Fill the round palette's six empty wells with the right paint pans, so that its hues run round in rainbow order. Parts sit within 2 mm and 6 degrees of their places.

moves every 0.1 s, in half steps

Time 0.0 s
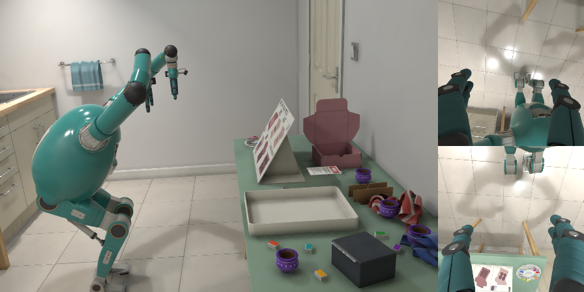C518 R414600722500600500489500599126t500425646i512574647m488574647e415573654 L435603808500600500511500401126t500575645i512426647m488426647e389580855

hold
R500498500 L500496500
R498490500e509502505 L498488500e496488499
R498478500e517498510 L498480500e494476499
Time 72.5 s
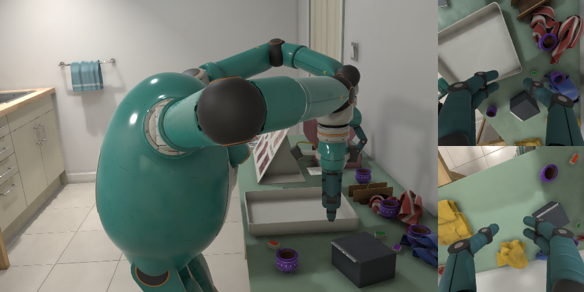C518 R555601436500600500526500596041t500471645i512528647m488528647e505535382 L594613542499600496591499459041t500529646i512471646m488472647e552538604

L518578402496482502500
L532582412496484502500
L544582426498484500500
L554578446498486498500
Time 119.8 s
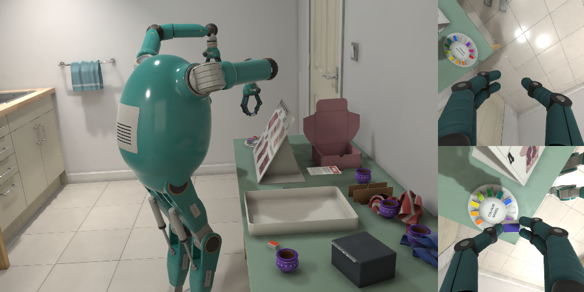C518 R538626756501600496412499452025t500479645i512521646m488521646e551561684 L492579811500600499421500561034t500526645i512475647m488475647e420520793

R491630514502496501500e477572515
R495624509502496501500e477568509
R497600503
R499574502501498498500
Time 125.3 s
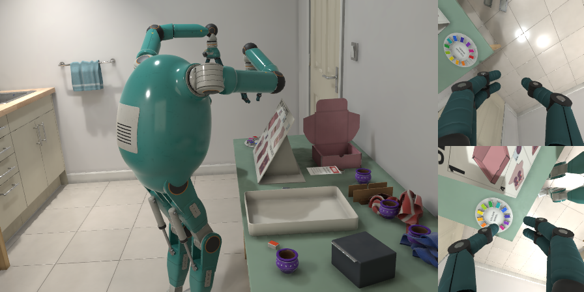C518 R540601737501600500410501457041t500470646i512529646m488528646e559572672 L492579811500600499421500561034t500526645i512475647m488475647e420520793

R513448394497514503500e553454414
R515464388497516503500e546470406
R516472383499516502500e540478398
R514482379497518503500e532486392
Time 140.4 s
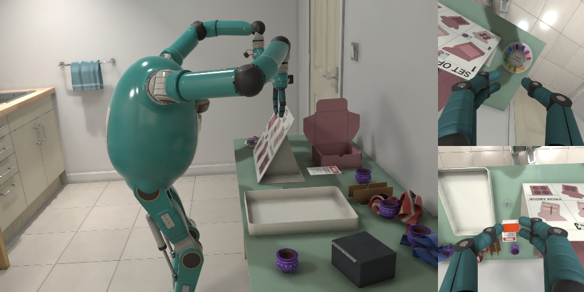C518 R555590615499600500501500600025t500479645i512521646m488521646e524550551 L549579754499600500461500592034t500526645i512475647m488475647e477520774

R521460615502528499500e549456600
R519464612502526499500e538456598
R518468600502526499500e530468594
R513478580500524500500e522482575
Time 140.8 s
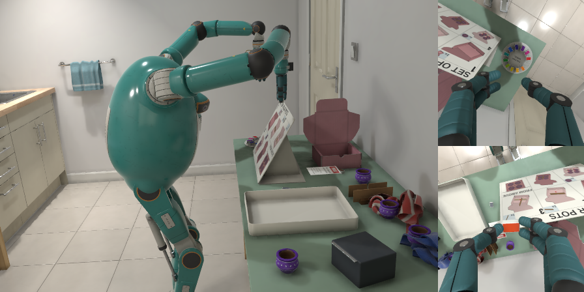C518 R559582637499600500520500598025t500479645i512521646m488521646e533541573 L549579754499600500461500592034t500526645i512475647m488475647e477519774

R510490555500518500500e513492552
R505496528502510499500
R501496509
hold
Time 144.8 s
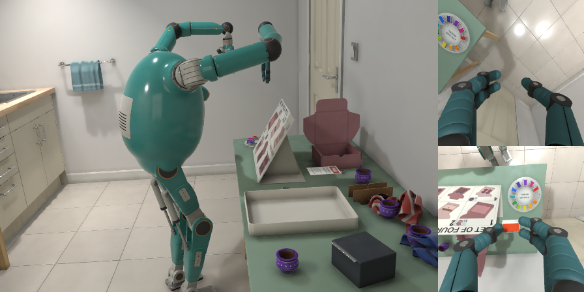C518 R558580745499600501500499600025t500479645i512521646m488521646e554540673 L513579843499600499435500576034t500526645i512475647m488475647e439520840

E559525
hold
hold
hold
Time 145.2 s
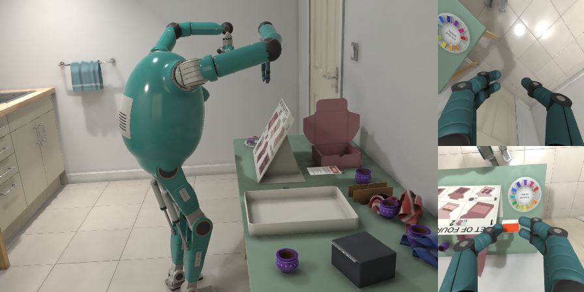C518 R558580745499600501500499600025t500479645i512520646m488521646e554540673 L513579843499600499435500576034t500526645i512475647m488475647e439520840

hold
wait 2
R499522517
R498548534
R498574549
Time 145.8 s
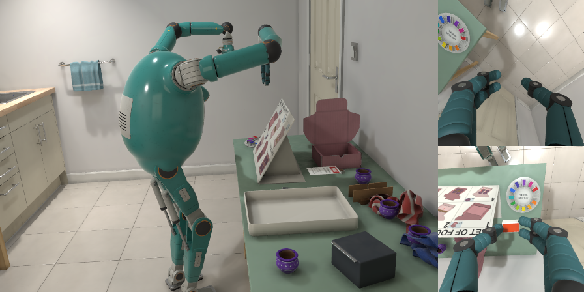C518 R557585749499600500500500600025t500479645i512520646m488521646e554543676 L513579843499600500435500576034t500526645i512475647m488475647e439520840

R496588562
R495598566
R495602566
R493606565e484550561
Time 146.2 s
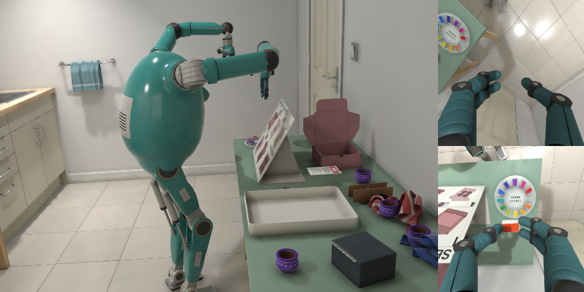C518 R557606763498600500500500600025t500479645i512520646m488520646e552554689 L513579843499600500435500576034t500526645i512475647m488475647e439520840

R492608562e479550561
R490606561e473554560
R489608559e466558561
R490608552e461558559
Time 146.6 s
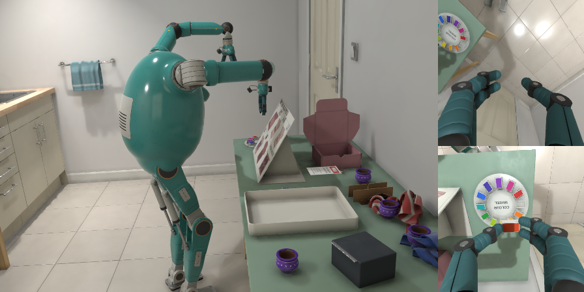C518 R555630776498600500500500600025t500479645i512520646m488520646e546566703 L513579843500600500435500576034t500526645i512475647m488475647e439519840

R491610544e459560554
R492602532e462556542
R494588519e467548529
R499560508e479532517
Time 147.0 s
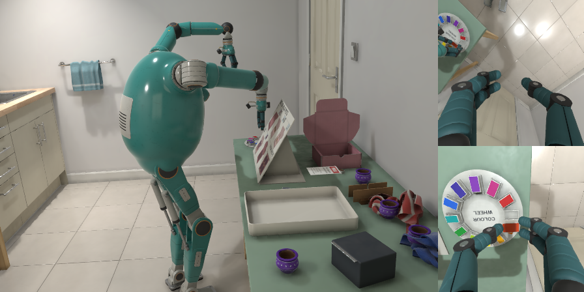C518 R553652784498600500501500600025t500479645i512520646m488520646e538578713 L513579843499600499435500576034t500526645i512475647m488475647e439519840

R499534502
R500516500500500500500
hold
R500500500
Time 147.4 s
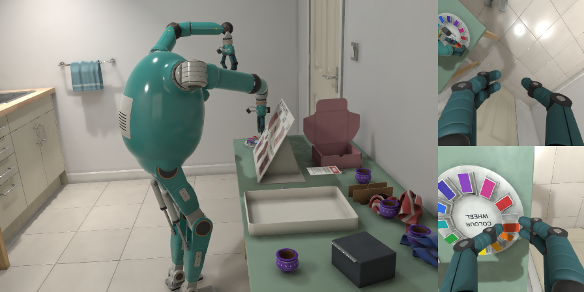C518 R553657784498600500500500600025t500479645i512520646m488520646e536580714 L513579843500600499435500576034t500526645i512475647m488475647e439519840

hold
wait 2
R498504499
R496510498
R496514498501500498500
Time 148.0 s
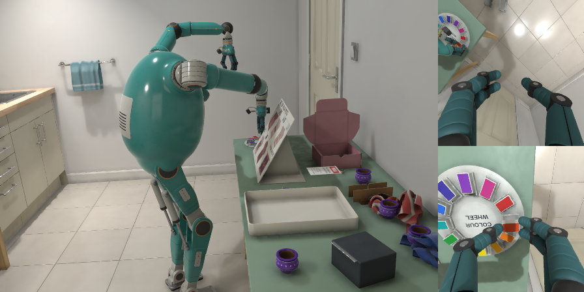C518 R553658784498600500500500600025t500479645i512520646m488520646e536581714 L513579843499600499435500576034t500526645i512475647m488475647e439520840

R498514499
R498514499
R498514499
R500512500
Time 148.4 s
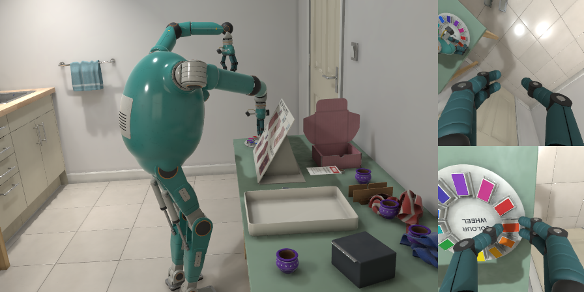C518 R552661784499600500500500600025t500479645i512520646m488520646e535582714 L513579843499600499435500576034t500526645i512475647m488475647e439520840

R502508501
R500504500
Rt500508497i500494498m500494498
Rt500503499i500498499m500498499
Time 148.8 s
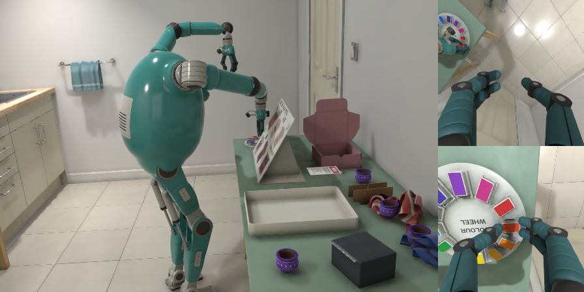C518 R552662784499600500500500600026t500478645i512521646m488521646e535583714 L513579843499600499435500576034t500526645i512475647m488475647e439520840

Rt500499500i500501500m500501500
Rt500498500i500502500m500502500
Rt500497500i500503500m500503500
hold
Rt500498500
Ri500501500m500501500
Rt500499500i500501500m500501500
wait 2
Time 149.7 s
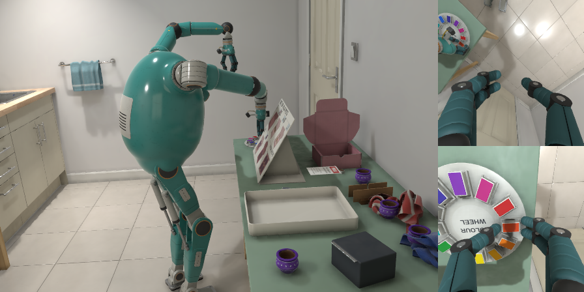C518 R552662784499600500500500600034t500474645i512525646m488525646e535583714 L513579843499600499435500576034t500526645i512475647m488475647e439520840

R500490500
R500478500
R505466498
R512454492
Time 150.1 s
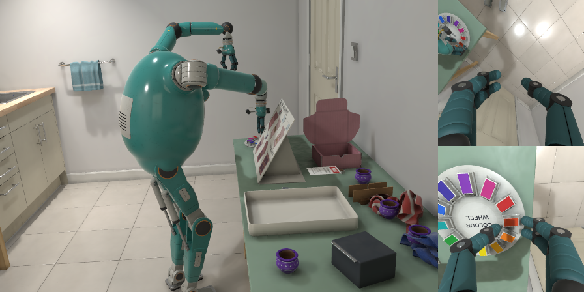C518 R553657783499600500500500600034t500474645i512525646m488525646e537581713 L513579843500600499435500576034t500526645i512475647m488475647e439520840

R533434480
R555420465
R569418454
R575420446e539450452
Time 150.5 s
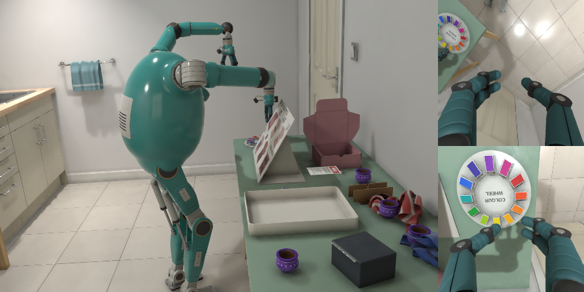C518 R565639775499600501500499600034t500474645i512525646m488525646e544572705 L513579843500600499435500576034t500526645i512475647m488475647e439520840

R575424439500502500500e535452450
R573426434500504500500e530458448
R569428430499508502500e524460445
R565430424499510502500e523460443
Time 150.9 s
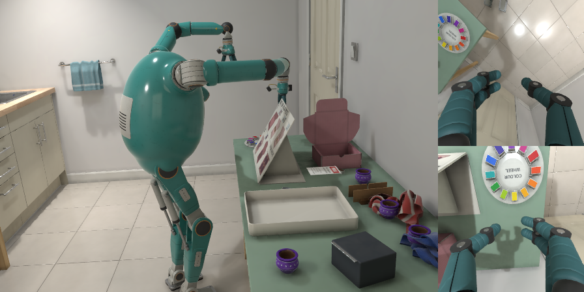C518 R581623760499600501505499600034t500474645i512525646m488525646e551562693 L513579843500600499435500576034t500526645i512475647m488475647e439519840

R556428418498512499500
R547428414498516499500
R538428410498518499500
R527430405500518500500
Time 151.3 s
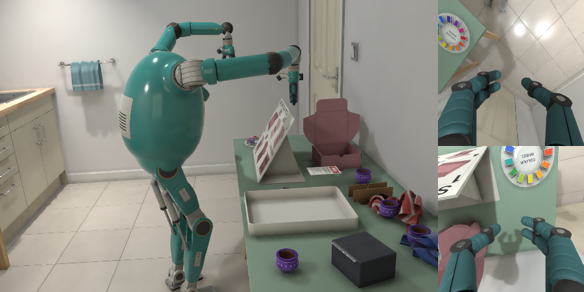C518 R590609743500600500515500599034t500474645i512525646m488525646e555554677 L513579843500600499435500576034t500526645i512475647m488475647e439520840

R516428404500516500500
R506430402497516501500
R498430401497516501500e492460415
R493432403499516502500e485460415
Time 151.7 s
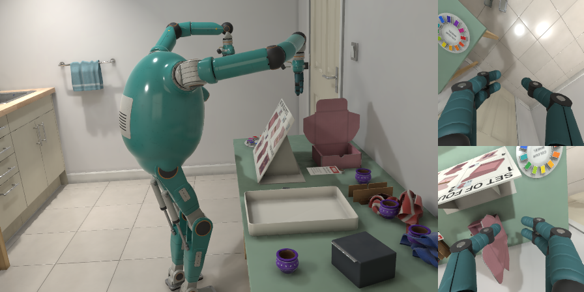C518 R591591718500600500529500596034t500474645i512525646m488525646e555546657 L513579843499600499435500576034t500526645i512475647m488475647e439520840

R487436407499514502500e481466419
R485442415499512502500
R486456433500510500500
R490468454500508500500
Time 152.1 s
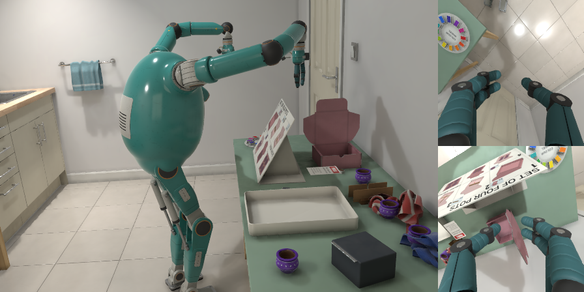C518 R588580701500600501537499593034t500474645i512525646m488525646e550540641 L513579843500600499435500576034t500526645i512475647m488475647e439520840

R494484475
R499496493497502501500
hold
hold
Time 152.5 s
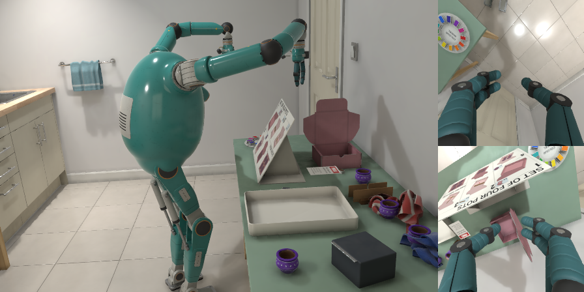C518 R587579699500600500538500592034t500474645i512525646m488525646e549539639 L513579843499600499435500576034t500526645i512475647m488475647e439520840

hold
hold
hold
hold
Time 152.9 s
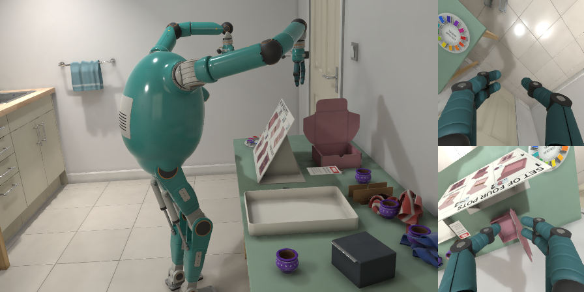C518 R587579699500600500538501592034t500474645i512525646m488525646e549539639 L513579843500600499435500576034t500526645i512475647m488475647e439520840

hold
hold
hold
hold
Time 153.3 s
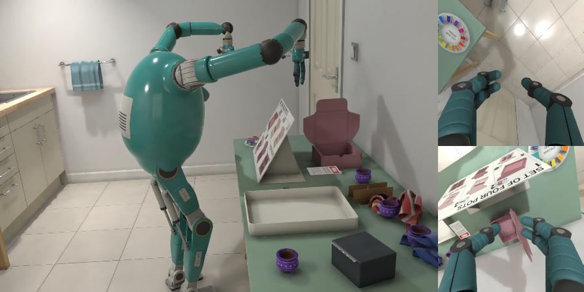C518 R587579699500600500538501592034t500474645i512525646m488525646e549539639 L513579843499600499435500576034t500526645i512475647m488475647e439520840

done
